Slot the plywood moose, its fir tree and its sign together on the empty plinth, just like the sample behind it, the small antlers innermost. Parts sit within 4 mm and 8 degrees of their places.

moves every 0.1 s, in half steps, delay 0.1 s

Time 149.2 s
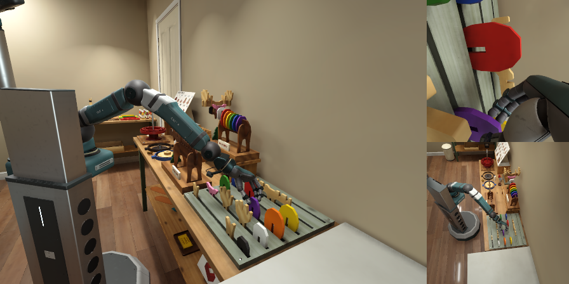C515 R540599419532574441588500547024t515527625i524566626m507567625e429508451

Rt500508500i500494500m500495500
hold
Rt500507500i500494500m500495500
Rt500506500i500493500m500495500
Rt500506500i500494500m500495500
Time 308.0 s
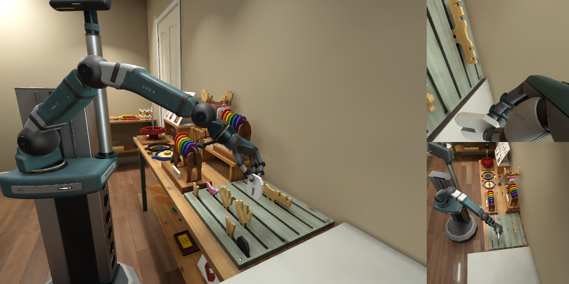C515 R531560394531579447586500551004t515536624i525554626m507556625e406487417

R454422547500494502500
R454424547500494500500
R455426551500492500500
R453428553500492502500
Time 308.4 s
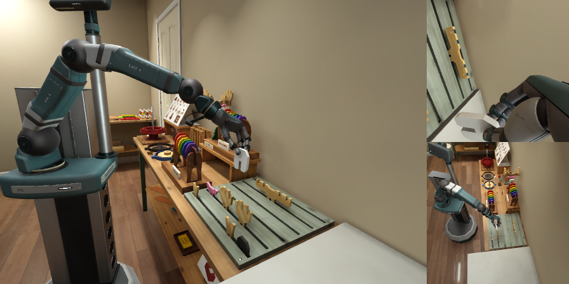C515 R521543404534579449583499555004t515536624i525554626m507556625e393477421

R454438559500490502500
R453450567500488500500
R453466580500486500500
R454480587500484500500
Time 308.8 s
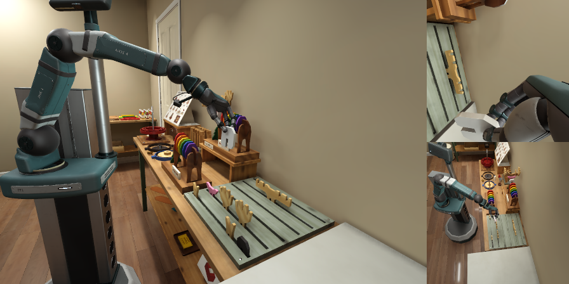C515 R511530418538579452579500562004t515536624i525554626m507556625e381470425

R456492589500484500500
R458502591500484502500
R462506586500484502500t503512497
R466506576500486500500
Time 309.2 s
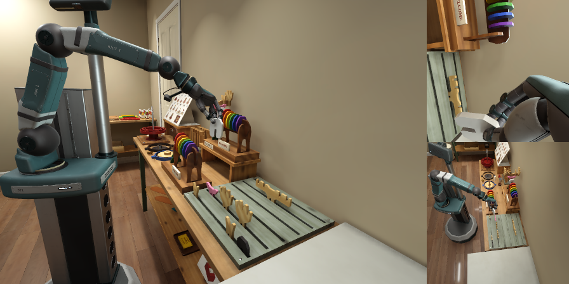C515 R501529437544579457570500571004t515536624i525554626m507556625e373468428

R475504554500490500500
hold
R497500508
hold
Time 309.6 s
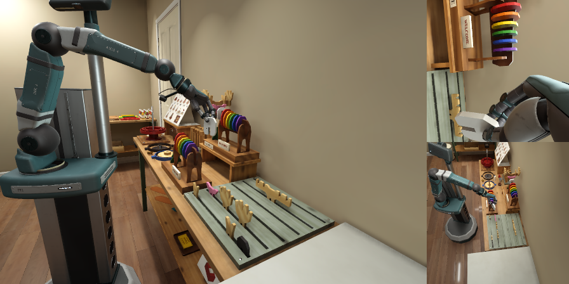C515 R497530446546579460566500576004t515536625i525554626m507556625e371467429

R500498502500500500500
B501500502
B504500508
B508500516
